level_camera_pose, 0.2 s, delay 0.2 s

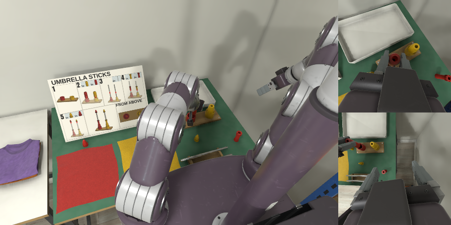R 464 629 742, -24 87 43, 87 0 49, 94. L 167 789 790, 23 71 67, 94 0 -33, 32. Base. Camera 1680, 4 74 68, 100 -5 0
R616657435476587543587500549094 L542697447523571567594500467032 B500500500

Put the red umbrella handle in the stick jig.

R616657436 L541700448522571567595501468001
